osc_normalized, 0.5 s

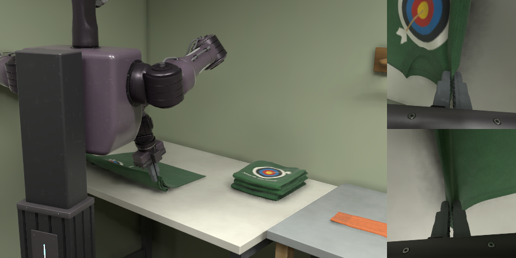R 357 -63 837, 30 -11 -95, 89 -32 32, 4. L 502 332 836, 30 -11 -95, -89 33 -32, 4. Base. Camera -1099 -752 1422, 91 34 -25, 36 -93 2

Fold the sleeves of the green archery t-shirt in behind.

[-0.180, 0.066, -0.123, -0.028, -0.097, 0.001, 0.93, -0.184, 0.070, -0.122, -0.049, -0.113, 0.001, 0.96, 0.000, 0.000, 0.000]
